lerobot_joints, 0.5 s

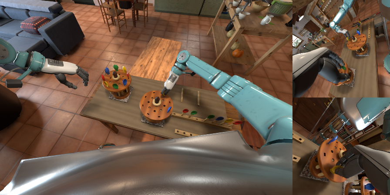R joints 53 28 -57 60 96 -92 -119, 442 -176 242, 8 18 -98, -74 67 6, 7, tips 15 34 125, 22 55 126, 5 56 126. L joints 44 60 -34 112 91 -76 -28, 407 249 425, 0 0 -100, -39 92 0, 28, tips 15 -25 125, 22 -68 126, 4 -68 125. Torso joints 520. Base. Camera 87 -9 782, 52 -7 -85, -13 -99 0
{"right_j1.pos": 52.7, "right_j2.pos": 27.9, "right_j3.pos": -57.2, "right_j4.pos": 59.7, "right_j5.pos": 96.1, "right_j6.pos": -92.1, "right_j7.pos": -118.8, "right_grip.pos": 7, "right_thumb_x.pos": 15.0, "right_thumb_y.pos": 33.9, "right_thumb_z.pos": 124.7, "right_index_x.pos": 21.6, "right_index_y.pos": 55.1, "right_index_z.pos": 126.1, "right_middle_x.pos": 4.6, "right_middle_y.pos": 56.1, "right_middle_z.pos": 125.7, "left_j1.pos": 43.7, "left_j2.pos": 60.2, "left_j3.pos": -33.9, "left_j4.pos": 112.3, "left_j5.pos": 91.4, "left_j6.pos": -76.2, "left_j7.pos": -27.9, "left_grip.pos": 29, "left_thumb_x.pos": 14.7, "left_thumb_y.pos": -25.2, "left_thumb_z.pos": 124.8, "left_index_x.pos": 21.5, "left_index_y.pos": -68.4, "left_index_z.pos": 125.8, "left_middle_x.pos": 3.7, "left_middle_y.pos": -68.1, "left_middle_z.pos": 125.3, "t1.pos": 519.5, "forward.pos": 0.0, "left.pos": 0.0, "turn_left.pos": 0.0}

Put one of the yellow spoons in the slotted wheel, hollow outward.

{"right_j1.pos": 54.6, "right_j2.pos": 30.3, "right_j3.pos": -58.4, "right_j4.pos": 64.2, "right_j5.pos": 98.8, "right_j6.pos": -92.9, "right_j7.pos": -115.5, "right_grip.pos": 22, "right_thumb_x.pos": 14.8, "right_thumb_y.pos": 26.4, "right_thumb_z.pos": 124.7, "right_index_x.pos": 21.6, "right_index_y.pos": 65.1, "right_index_z.pos": 126.1, "right_middle_x.pos": 4.5, "right_middle_y.pos": 65.0, "right_middle_z.pos": 125.6, "left_j1.pos": 43.6, "left_j2.pos": 60.2, "left_j3.pos": -34.0, "left_j4.pos": 112.3, "left_j5.pos": 91.4, "left_j6.pos": -76.2, "left_j7.pos": -27.9, "left_grip.pos": 29, "left_thumb_x.pos": 14.9, "left_thumb_y.pos": -24.5, "left_thumb_z.pos": 124.8, "left_index_x.pos": 21.5, "left_index_y.pos": -67.6, "left_index_z.pos": 125.8, "left_middle_x.pos": 3.7, "left_middle_y.pos": -68.5, "left_middle_z.pos": 125.3, "t1.pos": 519.9, "forward.pos": 0.0, "left.pos": 0.0, "turn_left.pos": 0.0}
